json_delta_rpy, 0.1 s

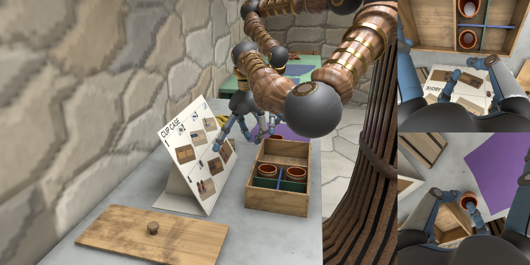R 363 -137 119, 11 -1 -99, -99 -9 -11, 26, tips 0 -22 179, 146 0 157, 0 23 179, -146 0 157. L 421 169 179, -11 -9 -99, -62 78 0, 26, tips 0 23 179, 145 0 158, 0 -23 179, -146 0 158. Base. Camera 420 1217 624, 16 -91 -38, -99 -16 -3

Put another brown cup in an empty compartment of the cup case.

{"right": {"position": {"x": 17.8, "y": -18.2, "z": -1.5}, "rotation": {"roll": 1.2, "pitch": -0.2, "yaw": -3.1}}, "left": {"position": {"x": -6.5, "y": -25.1, "z": -5.1}, "rotation": {"roll": -0.3, "pitch": 0.4, "yaw": 0.3}}}
